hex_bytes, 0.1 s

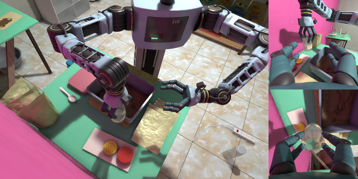R -39 571 282, 0 100 -1, 64 1 77, 43, tips 19 -29 130, 19 30 131, -19 31 131, -19 -31 131. L 155 539 327, -100 0 -2, -2 0 100, 81, tips 19 49 131, 19 -49 131, -19 -49 131, -19 49 131. Base. Camera 828, 4 84 55, 100 -5 0

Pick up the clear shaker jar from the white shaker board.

7B38D174F7FE8027EEC0F800800800800800800800800800800800800800800800800800800459800800800800800800800800800800800800800800800
